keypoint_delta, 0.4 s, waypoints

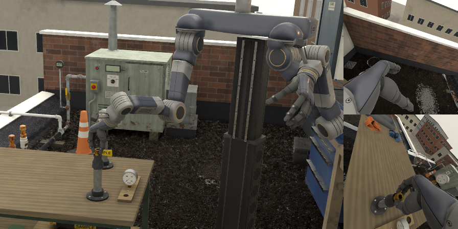R -254 602 1507, 0 100 -1, -75 0 67, 17, tips 16 31 124, 24 63 125, 6 63 124, -10 43 56, -22 42 51. L 333 315 1175, -75 66 -8, -28 -20 94, 96, tips 15 12 123, 21 -106 124, 4 -106 125, -13 -107 122, -28 -104 102. Base. Camera 803, 2 28 96, 100 -5 0

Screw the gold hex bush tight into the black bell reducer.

R498500500474499505529499499t501522492i497489496m499488495r499500500l500500500 L500499501 B500500500
